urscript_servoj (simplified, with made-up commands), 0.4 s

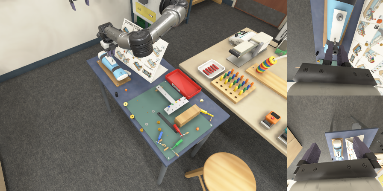R joints 132 74 -122 127 -76 91 -41, 380 -360 341, 0 0 -100, -100 -1 0, 94. L joints 92 21 -105 115 85 -76 1, 407 26 175, 0 0 -100, -100 7 0, 16. Torso joints 357. Base. Camera 817 871 927, -38 -46 -80, -77 64 -1
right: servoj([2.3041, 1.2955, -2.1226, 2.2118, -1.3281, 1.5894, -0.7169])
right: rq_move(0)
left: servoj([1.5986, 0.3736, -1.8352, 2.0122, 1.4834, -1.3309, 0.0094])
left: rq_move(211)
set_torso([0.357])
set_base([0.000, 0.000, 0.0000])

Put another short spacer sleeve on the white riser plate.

right: servoj([2.3018, 1.2969, -2.1244, 2.2134, -1.3312, 1.5863, -0.7166])
left: servoj([1.5952, 0.3709, -1.8565, 2.0066, 1.4714, -1.3101, 0.0082])
left: rq_move(255)
set_torso([0.358])
set_base([0.000, 0.000, -0.0001])
